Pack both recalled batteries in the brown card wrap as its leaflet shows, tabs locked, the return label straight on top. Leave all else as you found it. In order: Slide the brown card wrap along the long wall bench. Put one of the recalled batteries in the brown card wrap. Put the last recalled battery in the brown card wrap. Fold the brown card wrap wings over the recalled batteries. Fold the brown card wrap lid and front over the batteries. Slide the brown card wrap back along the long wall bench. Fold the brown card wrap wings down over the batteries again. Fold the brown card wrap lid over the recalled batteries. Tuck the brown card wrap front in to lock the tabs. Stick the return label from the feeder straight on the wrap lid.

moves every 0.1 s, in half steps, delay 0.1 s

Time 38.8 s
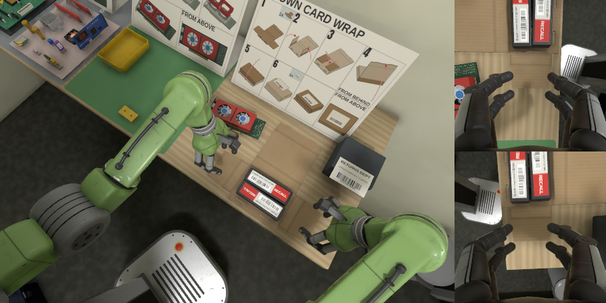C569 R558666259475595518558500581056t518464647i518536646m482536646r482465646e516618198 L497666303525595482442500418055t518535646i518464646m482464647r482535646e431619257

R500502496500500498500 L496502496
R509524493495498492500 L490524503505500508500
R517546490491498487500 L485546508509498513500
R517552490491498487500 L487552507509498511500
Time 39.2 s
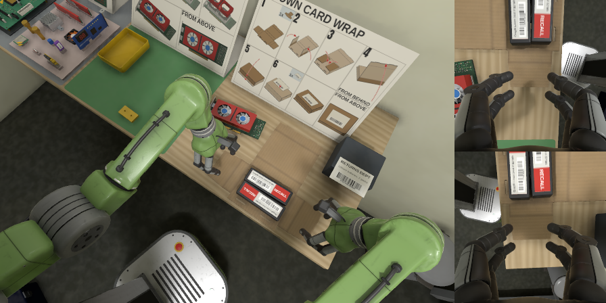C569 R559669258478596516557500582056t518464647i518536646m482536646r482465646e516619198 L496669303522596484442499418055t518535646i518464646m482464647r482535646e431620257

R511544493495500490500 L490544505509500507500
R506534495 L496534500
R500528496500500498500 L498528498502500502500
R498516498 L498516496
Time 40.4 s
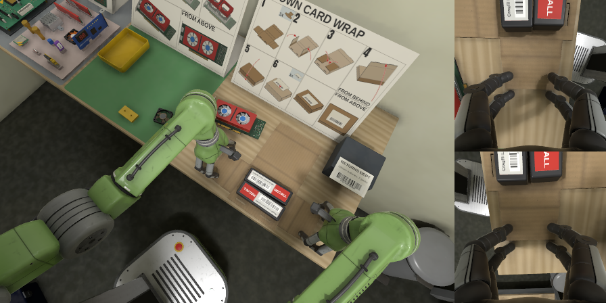C569 R561679258483598512557500582056t518464647i518536646m482536647r482464646e515624198 L496678303517598489443500418055t518535646i518464646m482464647r482536646e431624256

R490490503 L507492491
R488482505 L507484491
R487476507 L511474489
R483472508 L513468487
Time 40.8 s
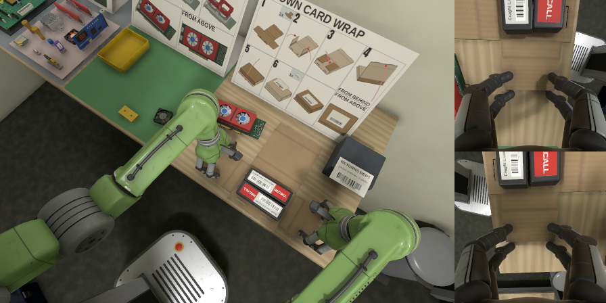C569 R560676258484598511557500582056t518464647i518536646m482536647r482464647e514624198 L496677303516598489443500418055t518535646i518464646m482465647r482536647e431623256

R479470512 L519468484e506494503
R475472514 L522470482e509502505
R472476519r500498500 L526472477
R475482514503500506500 L524478480495500494500
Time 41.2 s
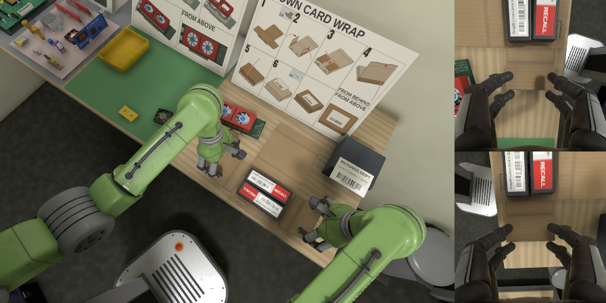C569 R557669260484598511557499582056t518464647i518536646m482537647r482465647e514621199 L498670302516598490443501418055t518535646i518464646m482464647r482536647e432622256

R496492500510500515500 L504490496489500487500
R519502484516500525500m500499500 L479502512482500476500
R532516475521500530500 L468518519479500470500
R530528475523500532500r500501500 L468530519477500468500r500500499
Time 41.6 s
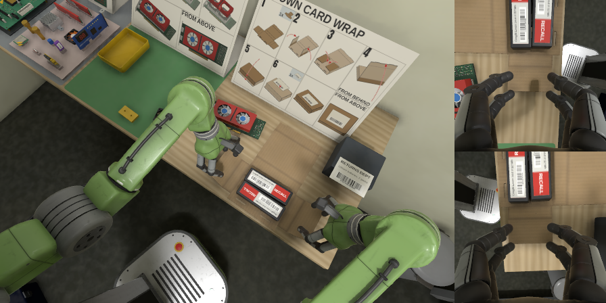C569 R558668260473595519557500582056t518464647i518536646m482536647r482463647e516619198 L498668302527595482443500418055t518535646i518464646m482464647r482537647e431621257

R518540482523500532500r500501500 L477540512477500468500r500499499
R507542491521500528500 L488542505479500470500
R490526505514500517500 L507526493488500481500
R475502516 L521502484
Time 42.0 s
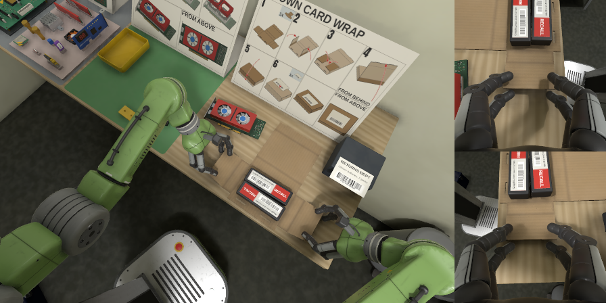C569 R561676257454583532557501582056t518464647i518536646m482536647r482464647e525620196 L495676304546583468443500418055t518535646i518464646m482464647r482536646e428625257

R470476519 L526474479
R470458517 L524460478m500500499
R468454519 L528454475
R464458522 L532458475
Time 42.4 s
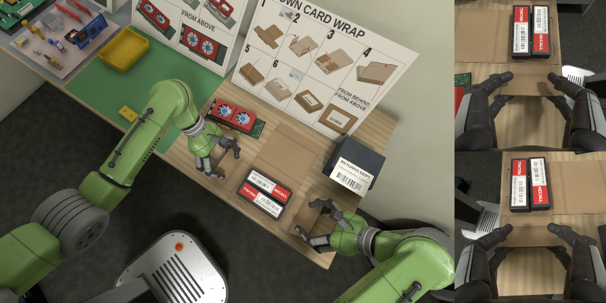C569 R556670261454582533557500582056t518464647i518536646m482536647r482464647e522619196 L500671300547582468443500418055t518535646i518464646m482464647r482536646e428625256

R462464526m500501500 L537464472
R459470528e483498508 L539472470
R455480531 L543480468
R453490533 L545488465
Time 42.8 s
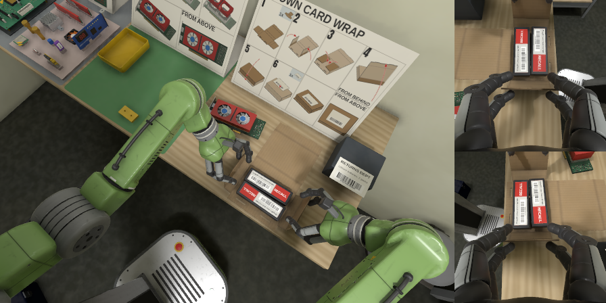C569 R548664267454582533557500582056t518464647i518536646m482536647r482464647e518617197 L508664294546582468443500418055t518535646i518464646m482464646r482536646e429622256

R455502531 L543500468m500499501r500499501
R457510528 L539510470
R466518521 L532518475
R473522517 L522520482
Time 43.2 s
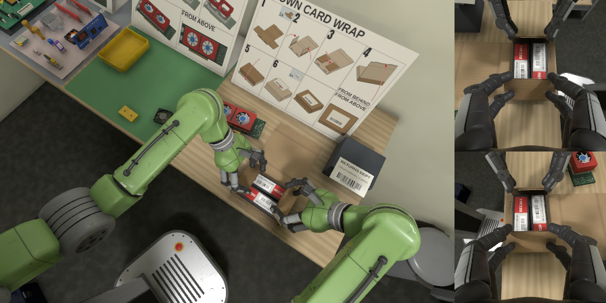C569 R540664273454582532557500582056t518464647i518536646m482536647r482464647e514618198 L516664289546582468443500418055t518535646i518464646m482464647r482536647e432623256

R483524510 L515522487
R487522507 L511524491
R490524505r500499500 L507524493
R492524503 L505524493
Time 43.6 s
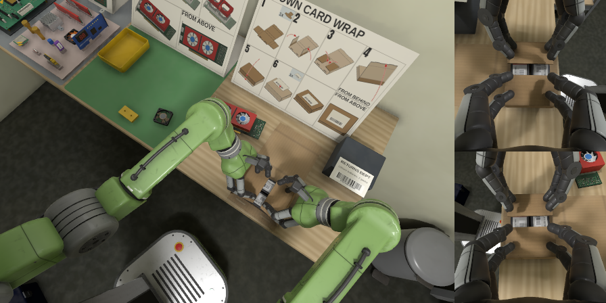C569 R535669276453582533557500582056t518464647i518536646m482536647r482464647e512621199 L521669286547582468443500418055t518535646i518464646m482464647r482535647e433624256

R500514498 L498516498
R507510491 L488512505
R513510489 L485512510r500501500
R515510487 L483512510
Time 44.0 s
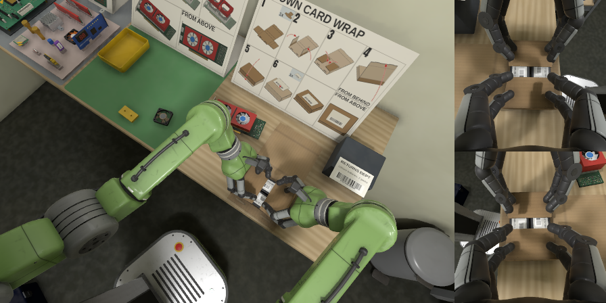C569 R536670275453582533557499582056t518464647i518536646m482536646r482464646e512621199 L520669286547582467443500418055t518535646i518464646m482464647r482535647e433625256

L486514505
hold
Rr500500501
Lr500501501
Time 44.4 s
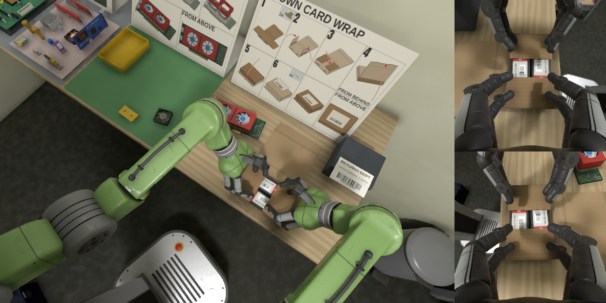C569 R537670274453582533557499582056t518464647i518536646m482536646r482464646e513621199 L519669287548582468443501418055t518535646i518464646m482464647r482536646e432625256

L496512500
R498504498500506502500m500499500 L498506504
R496498498501512506500m500499500 L503500510
R490496499499524508500m500499500 L510498519
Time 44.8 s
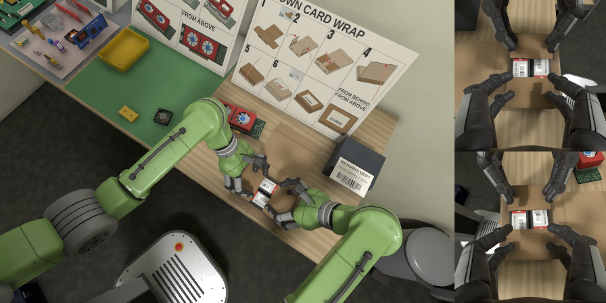C569 R537670274454582534559500581056t518464647i518536646m482537646r482464646e513621199 L519669287547582467443500418055t518535646i518464646m482465647r482537647e433625256

R486496501499532510500m500499500 L515500529m500498500
R482496502499538512500 L517500530r500498500
R482496502501538512500 L517500529
R484498500503538512500m500498500 L516500525r500496500
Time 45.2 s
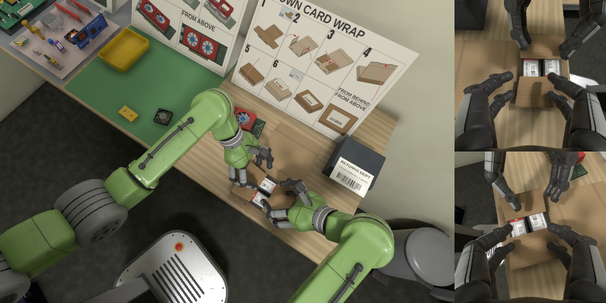C569 R534669275457579544576505565056t518464647i518536646m482537646r482464647e508623194 L523669293546582467443499418055t518535646i518464646m482464647r482539647e437624260

R484498500505538512500 L514500523r500496500
R486498497507538511500 L512498519r500496500
R486500497507538511500 L512500517r500496500
R488500497509538509500 L512500515
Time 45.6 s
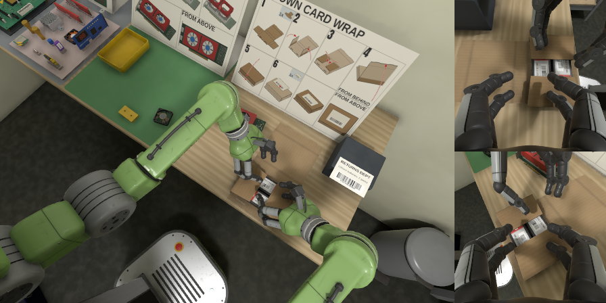C569 R532668276465574557590510543056t518464647i518536646m482536646r482464647e501626186 L526669298546582467443499418055t518535646i518464646m482464647r482537647e441623265

R488500497509538509500 L510500515r500496499
R485500495511538507500 L507500511
R483500496512538503500 L505500508
R483502496512538499500 Lr500498500
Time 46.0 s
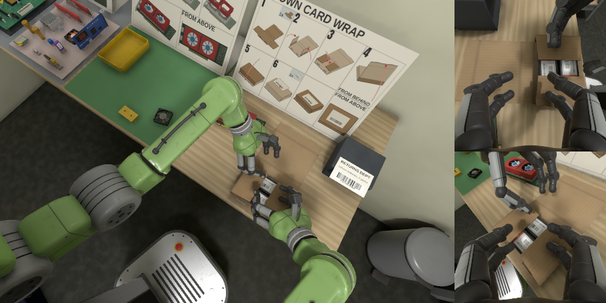C569 R529668276478568570597513518056t518464647i518536646m482536646r482464647e492629177 L528669301546582467443499418055t518535646i518464646m482464647r482535646e443622267

R485502495512538497500
R485504495512538497500 L500500500r500499500
R485504495512538495500
R485504495511536491500 L500500502
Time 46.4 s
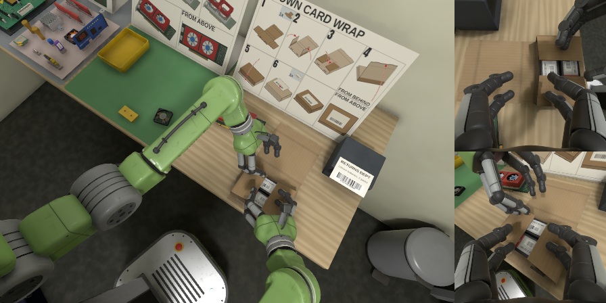C569 R527668276499562578599510493056t518464647i518536646m482535646r482464647e482630166 L528669301547582467443500418055t518535646i518464646m482464647r482535646e444622268

R485506495511536487500
R485506495511536485500 L502500502
R486506497509534485500 L504496504500498498500r500499501
R490512499507522489500m500501501 L522478520500488498500
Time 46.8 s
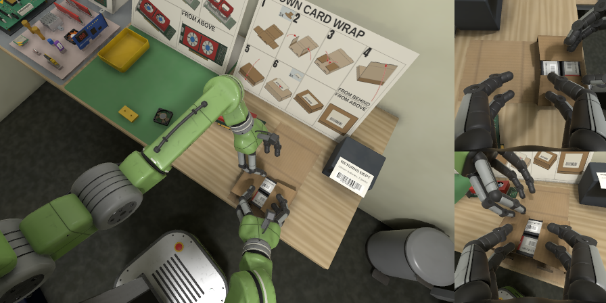C569 R525669275525556579595503468056t518464647i518536646m482535646r482464647e478629156 L528669302547582467443500418055t518535646i518464646m482464647r482535646e444622268

R494518499505510493500 L544458538500474500500r500501500
R498520498502504498500 L565458546500466502500
R500522498 L575472545498464502500
Rr500499500e500502502 L586492538496462504500e555486525
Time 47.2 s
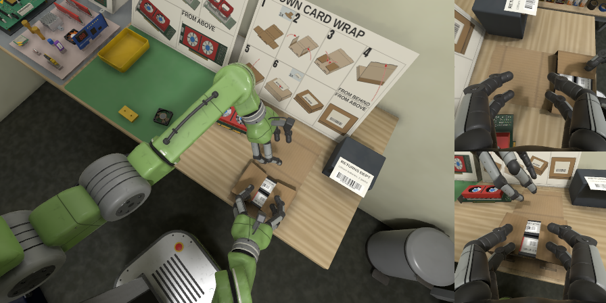C569 R524669275533551579592500461056t518464647i518536646m482536647r482465647e480629153 L538662309551582476459499409055t518535646i518464646m482464647r482535647e449619272

L591506531495460507500
Rm500501501 L595516525493462509500
L588514522493464507500
L557510513496476504500
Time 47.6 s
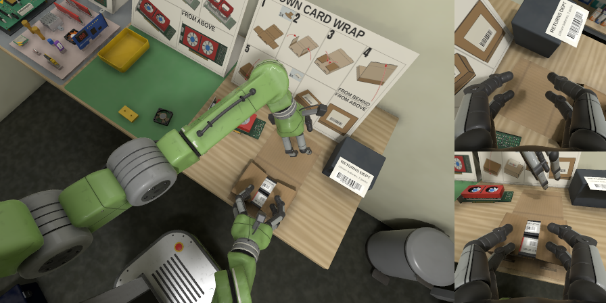C569 R525669275534551579592499461056t518464647i518536646m482535646r482464646e480629153 L557664316552584485484492402055t518535646i518464646m482464647r482536647e462614278

Rm500502501
hold
Rm500503501
Rm500503501
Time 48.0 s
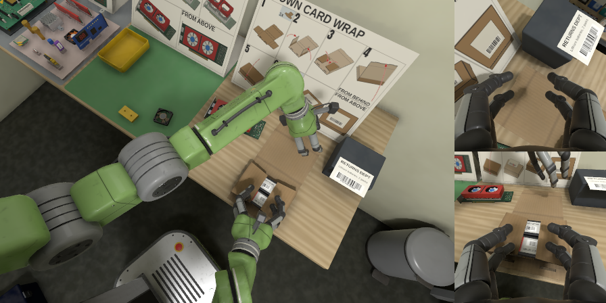C569 R525670275533551579592499461056t518464647i518536646m482535646r482464646e480629153 L562665317552585488492491401055t518535646i518464646m482464647r482536647e467611280

Rm500503501
Rr500499501 L502502502
L504502504
hold
Rm500503501
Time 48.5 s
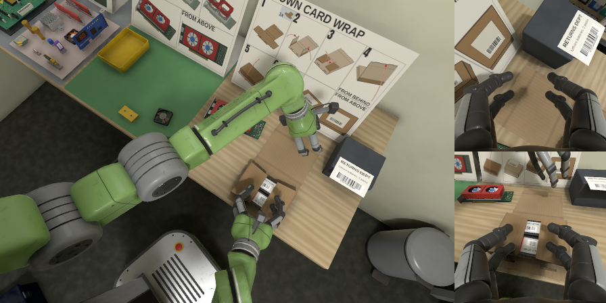C569 R525670275533551579592500461056t518464647i518536646m482535646r482464646e480629153 L562665317552585488492491401055t518535646i518464646m482464647r482536647e467612280

hold
hold
Rm500504501 L505520510498500500500
Rr500498501 L512540517496500502500
L512548517496500502500
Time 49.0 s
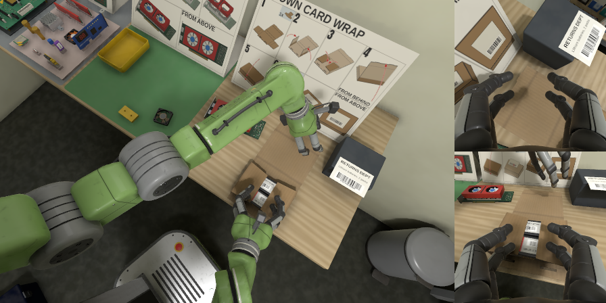C569 R524669275533551579592500461056t518464647i518536646m482536646r482465646e480629153 L563666318552585488492490401055t518535646i518464646m482464647r482536647e468611281

L509540513498500502500
L503534508
L500524502
Rm500504502 L495514494
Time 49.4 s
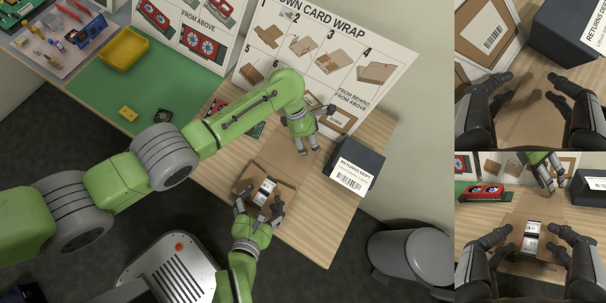C569 R525669275533551579592500461056t518464647i518536646m482536646r482464647e480629153 L564675321550585486492488401055t518535646i518464646m482464647r482536647e472611284

L491506489
Rr500497501 L488504485m500501500
L488502485
L493496489
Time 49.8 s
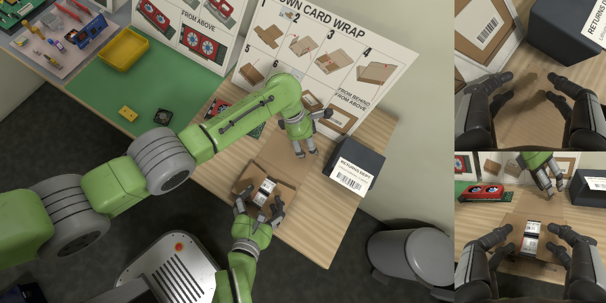C569 R525669275533551579592500461056t518464647i518536646m482535647r482464647e480629153 L563676319551585486492489401055t518535646i518464646m482462646r482536647e470613282

L493488493m500505500
Rm500505502 L496478496m500508499
L496472496m500510499
Rm500506502 L493470495m500511499
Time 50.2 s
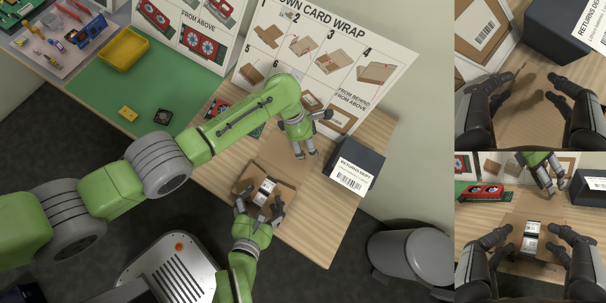C569 R525669275533551579592500461056t518464647i518536646m482535647r482464647e480629153 L563674318551585486491489401055t518535646i518464646m482457647r482536647e469613281

Rm500506501 L493472493m500512499
Rm500507501 L493476493m500514498
L493478493m500515498
L493480491m500516498
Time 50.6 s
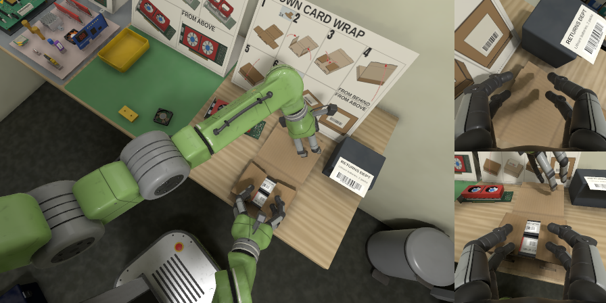C569 R525669275533551579592500461056t518464647i518536646m482535647r482464647e480629153 L562667317551585486491489401055t518535646i518464646m482457647r482536647e468611280

L493482491m500517497
Rm500507501 L491482491m500518497
L491484489496498502500m500519497
L491486487m500520497
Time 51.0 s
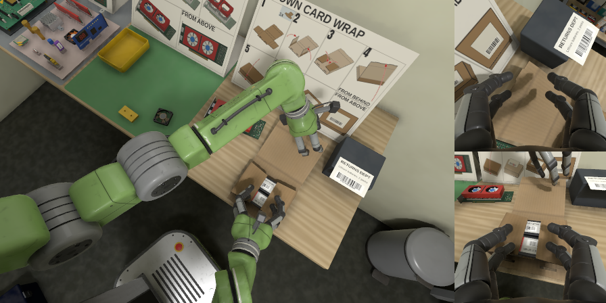C569 R525669275533551579592500461056t518464647i518536646m482535647r482464647e480629153 L561662316551585487491490401055t518535646i518464646m482459647r482536647e467610279

Rm500507501 L491486487
L488488485m500521496
L488488485m500522496
L488488483m500523496
